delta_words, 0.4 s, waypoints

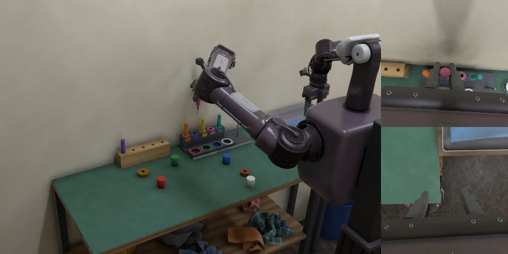R 537 847 1685, 0 100 0, 82 0 58, 60. L 59 813 1712, -29 82 49, 86 0 51, 16. Base. Camera 1038, 2 49 87, 100 -4 0

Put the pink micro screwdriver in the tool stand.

R right 1 L right 61 down 11 away 35 tipaway 0 close 16 B500500500
